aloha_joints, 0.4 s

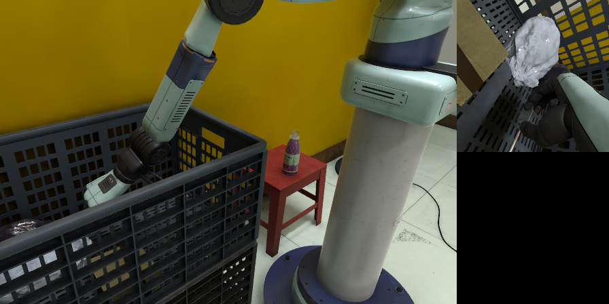R joints -59 99 -11 55 -34 -19 4, 414 544 384, 36 -1 -93, 0 100 -1, 16, tips 16 30 124, 24 61 126, 6 60 125, -9 41 57, -21 40 52. Camera -275 765 937, 65 -60 -47, -66 -75 4
[-1.024, 1.731, -0.195, 0.956, -0.598, -0.339, 0.075, 0.17, 0.016, 0.030, 0.124, 0.024, 0.061, 0.126, 0.006, 0.060, 0.125, -0.009, 0.041, 0.057, -0.021, 0.040, 0.052]

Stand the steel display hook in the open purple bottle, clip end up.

[-0.955, 1.417, -0.089, 1.212, -0.835, -0.244, 0.156, 0.01, 0.016, 0.046, 0.120, 0.023, 0.053, 0.123, 0.006, 0.054, 0.122, -0.010, 0.042, 0.056, -0.022, 0.042, 0.051]
